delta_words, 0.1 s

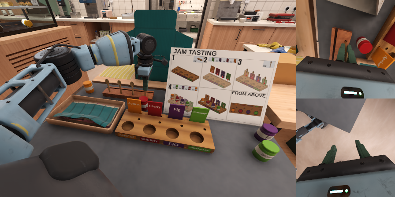R 386 255 -140, 1 100 1, 90 -1 43, 60. L -12 336 523, -1 100 0, -20 -1 -98, 8. Base. Head 40 38. Camera 419, 0 62 79, 100 0 0

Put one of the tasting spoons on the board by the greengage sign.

R right 0 L right 2 up 27 near 2 close 3 B500500500
